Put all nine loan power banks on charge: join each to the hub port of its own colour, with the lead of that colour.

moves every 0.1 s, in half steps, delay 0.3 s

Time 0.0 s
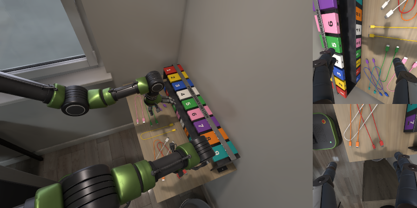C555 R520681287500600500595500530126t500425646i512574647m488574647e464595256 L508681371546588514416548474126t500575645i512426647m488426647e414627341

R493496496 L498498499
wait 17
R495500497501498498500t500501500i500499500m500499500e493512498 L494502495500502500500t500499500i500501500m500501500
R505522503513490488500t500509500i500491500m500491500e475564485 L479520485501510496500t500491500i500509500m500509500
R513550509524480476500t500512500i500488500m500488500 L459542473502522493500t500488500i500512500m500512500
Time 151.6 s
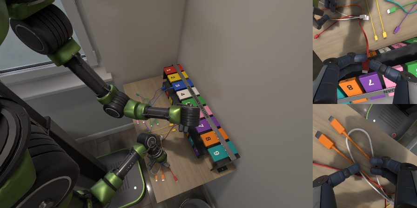C555 R504727307500600500416500555019t500482629i512518631m488518631e439656248 L535684344500600500509500600007t500516627i512496631m488488630e453647351

L488448558499488475500
L486432573504484470500
L485418577519482465500
Rt500497501 L486406579535480465500
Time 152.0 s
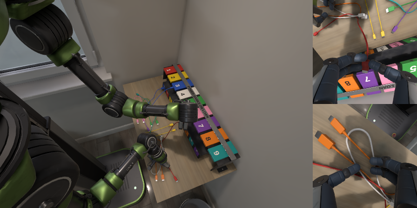C555 R504727307500600500416500555019t500482629i512518631m488518631e439656248 L535679349508600499505501600007t500516627i512496631m488488630e449649354

L490402565549478467500
L491402555556478471500
Rt500498502 L489394547550476471500
L485384542538478468500
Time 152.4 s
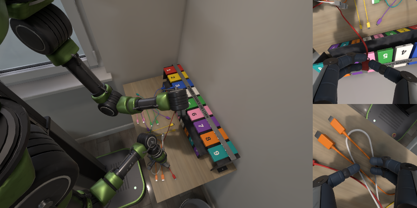C555 R504727307500600500416500555019t500481629i512518631m488518631e439656248 L533664363528594517492484598007t500516627i512496631m488488630e443651356

L477374534520482461500
Rt500497502 L469372524507488458500
L465384516496494459500
L464400511491498463500
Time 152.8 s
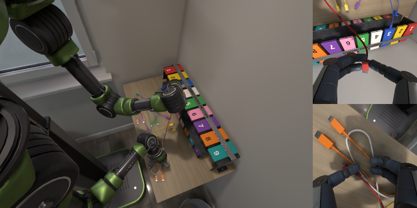C555 R504727307500600500416500555019t500482629i512518631m488518631e439656248 L531644371541580543474465590007t500516627i512496631m488488630e443651354

L461414509490500465500
Rt500497502 L457418511490500467500
L452422514490500467500
L453422516488500468500
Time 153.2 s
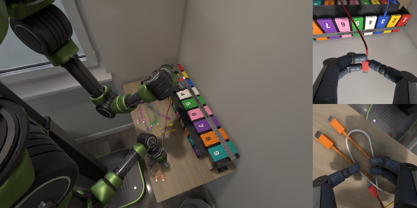C555 R504727307500600500416500555019t500481629i512518631m488518631e439656248 L525625374558570541465476590007t500516627i512496631m488488630e442652354

L474420512489498470500
L500416506490498472500
Rt500497502 L519414501493496475500
L525418499493496477500
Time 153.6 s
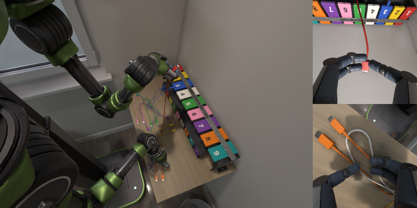C555 R504727307500600500416500555019t500481630i512518631m488518631e439656248 L518610376571560537461489592007t500516627i512496631m488488630e442652354

L518442499495498485500
hold
Rt500496502
L496498501
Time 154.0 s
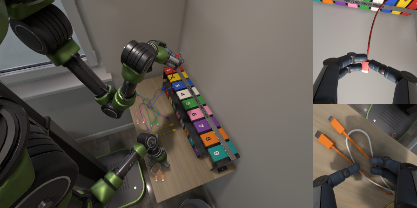C555 R504727307500600500416500555019t500481630i512518631m488518631e439656248 L522596376578551536459499591007t500516627i512496631m488488630e453647351

L496498501499500498500
L498500501
hold
hold
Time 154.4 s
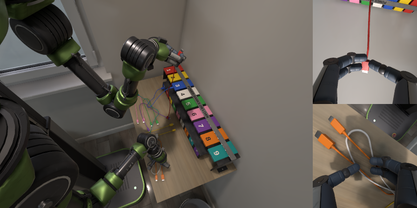C555 R504727307500600500416500555020t500481630i512518631m488518631e439656248 L522595376579551536459500591007t500516627i512496631m488488630e453646351

hold
Rt500496501
hold
hold
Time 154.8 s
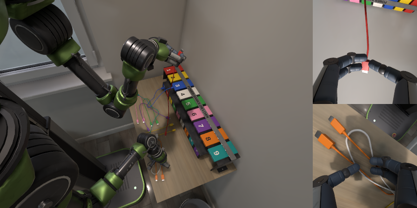C555 R504727307500600500416500555020t500481630i512518631m488518631e439656248 L523596376579550536459500591007t500516627i512496631m488488630e453646351

hold
Rt500497502
Rt500498502
hold
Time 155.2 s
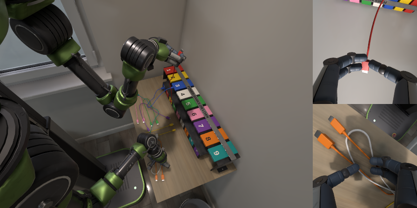C555 R504727307500600500416500555020t500480629i512518631m488518631e439656248 L523596376579550536459500591006t500516627i512496631m488488630e453646351

hold
hold
hold
hold
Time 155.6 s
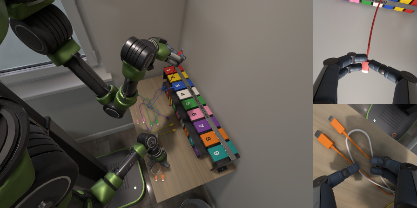C555 R504727307500600500416500555020t500480629i512518631m488518631e439656248 L523596376579550536459500591006t500516627i512496631m488488630e453646351

Rt500498502
hold
hold
hold
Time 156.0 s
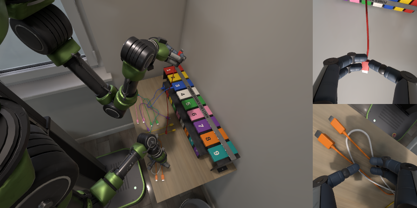C555 R504727307500600500416500555020t500480630i512518631m488518631e439656248 L523596376579550536459500591006t500516627i512496631m488488630e453646351

hold
Rt500498501
hold
hold
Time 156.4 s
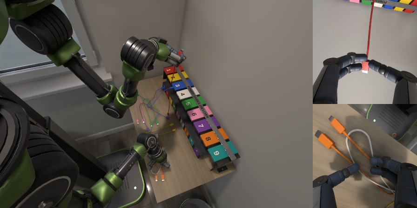C555 R504727307500600500416500555020t500481630i512518631m488518631e439656248 L523596376579550536459500591006t500516627i512496631m488488630e453646351

Rt500499501
hold
hold
hold
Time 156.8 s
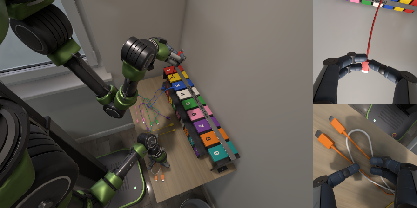C555 R504727307500600500416500555020t500481630i512518631m488518631e439656248 L523596376579550536459500591006t500516627i512496631m488488630e453646351

hold
hold
hold
hold
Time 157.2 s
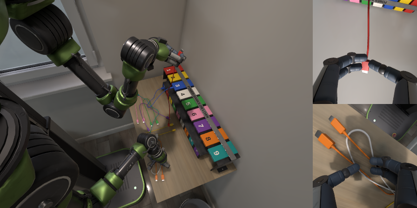C555 R504727307500600500416500555020t500481630i512518631m488518631e439656248 L523596376579550536459500591006t500516627i512496631m488488630e453646351

hold
hold
hold
hold
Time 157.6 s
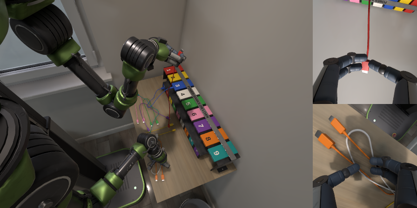C555 R504727307500600500416500555020t500481630i512518631m488518631e439656248 L523596376579550536459500591006t500516627i512496631m488488630e453646351

hold
hold
hold
hold
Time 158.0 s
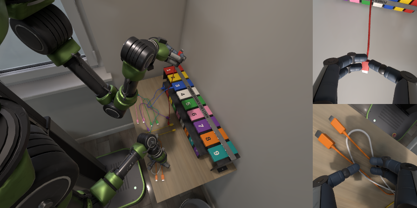C555 R504727307500600500416500555020t500481630i512518631m488518631e439656248 L523596376579550536459500591006t500516627i512496631m488488631e453646351

hold
hold
hold
hold
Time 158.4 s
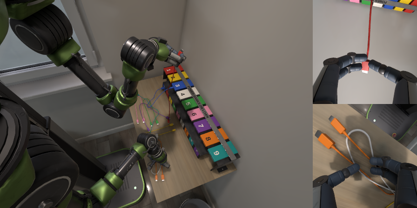C555 R504727307500600500416500555020t500481630i512518631m488518631e439656248 L523596376579550536459500591006t500516627i512496631m488488631e453646351

hold
hold
hold
hold
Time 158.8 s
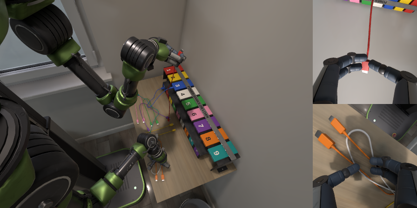C555 R504727307500600500416500555020t500481630i512518631m488518631e439656248 L523596376579550536459500591006t500516627i512496631m488488631e453646351

R498496499e500494500 L498492501e502494499
R498482499e500480500 L498478501e502480499
R498462499e500464500 L498458501e504462499
R498446501t500500499e500452500 L496444499e506448498
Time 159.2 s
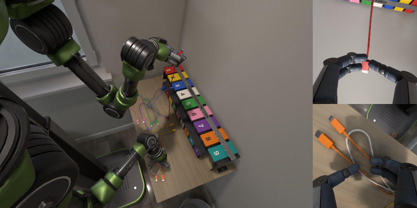C555 R504727307500600500416500555020t500481630i512518631m488518631e439656248 L523595376579550536459500591006t500516627i512496631m488488631e453646351

R498438501t500501499e500448500 L496438499e510442497
R498442501e500448500 L496442499e506446498
R498450501e501450502 L498450501e498450501
R498466501e501454504 L498466501e487462504
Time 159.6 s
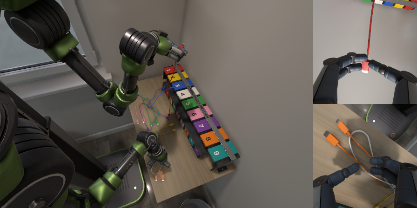C555 R504719307500600500416500555020t500480630i512518631m488518631e439649248 L523587376579550536459500591006t500516627i512496631m488488631e454638350

hold
hold
hold
hold
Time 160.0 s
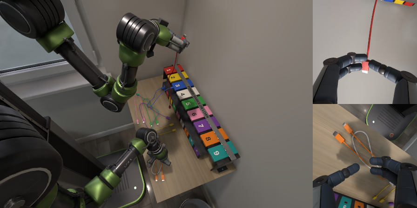C555 R504712307500600500416500555020t500481630i512518631m488518631e439641248 L523580376579550536459500591006t500516627i512496631m488488631e453631351

hold
hold
hold
hold
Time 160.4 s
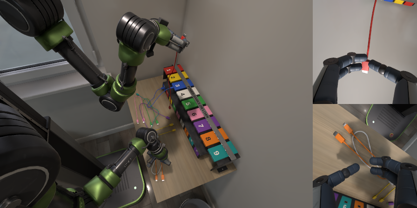C555 R504712307500600500416500555020t500481630i512518631m488518631e439641248 L523580376579550536459500591006t500516627i512496631m488488631e453631351

hold
hold
hold
hold
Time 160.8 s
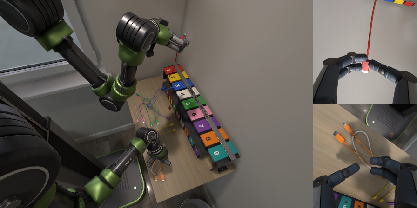C555 R504712307500600500416500555020t500481630i512518631m488518631e439641248 L523580376579550536459500591006t500516627i512496631m488488631e453631351

R498494499502502501500i500501500m500501500 L497498503500498500500
R488472489511514507500t500498500i500503500m500503500 L493498519500494500500t500494498i500506496m500506497
R476446476520528513500 L490496538500490500500t500495498m500505497
R462428463530540518500t500498500 L487494556499484498500t500496499i500505497m500504498
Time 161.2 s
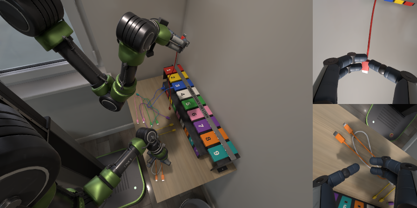C555 R504712307500600500416500555020t500481630i512518631m488518631e439641248 L523580376579550536459500591006t500516627i512496631m488488631e453631351

R453424455537546518500 L486494567499482498500
R446424451540550515500 L483494570501480498500t500496499i500504497
R444428450539550513500 L480496573501480498500t500496499
R437434450541548511500 L477498571499480498500
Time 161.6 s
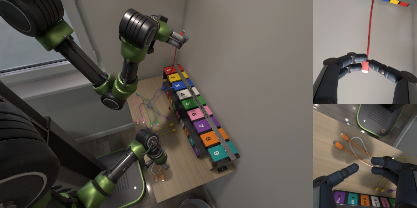C555 R499701302492598517430482569025t500479630i512520631m488520631e431639242 L521579385576550542451501587007t500516628i512496631m488488631e455631354

R431442449540548509500 L475500572500480500500
R424456454541546505500 L473502571500480500500t500497498
R424472460536542502500 L470504569500478500500
R445484475525528499500 L468506568500478500500
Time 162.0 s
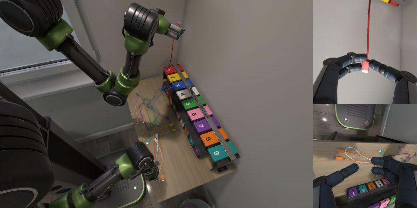C555 R488689293495590543455459579025t500479630i512521631m488521631e411631236 L518579398571549551441501581007t500516629i512496631m488488631e455631359

R472492490512514499500 L466506568501480502500i500504498m500503498
L465508566501480502500
R500500500 L465508565501480502500
L462510563501480502500
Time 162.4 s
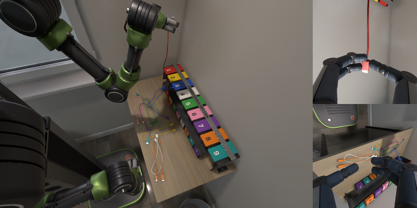C555 R478685288504581558471446579025t500479630i512521631m488521631e392620237 L512580410564550559432501573008t500516628i512496631m488488631e455631364

L458510562501480502500
L455510559501480502500
L452510558499480504500
L450512556499480504500
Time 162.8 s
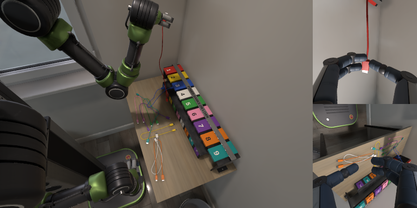C555 R479685288505581558471445579025t500479630i512521631m488521631e392619237 L506582422555550566423500564008t500516628i512496631m488488631e453632369

L450514556499480504500
L449516553499480504500
L446518551499480504500
L443520548499480504500
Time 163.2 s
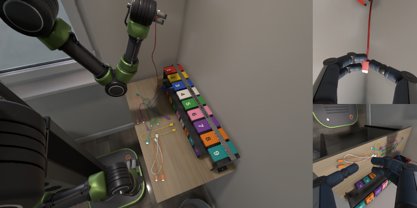C555 R478685288505581558471445579025t500479630i512521631m488521631e392619237 L498584432546552572416498555008t500516628i512496631m488488631e450633374

L441522547499480504500
L438524543497480505500
L437528541496480507500
L439536541495480510500
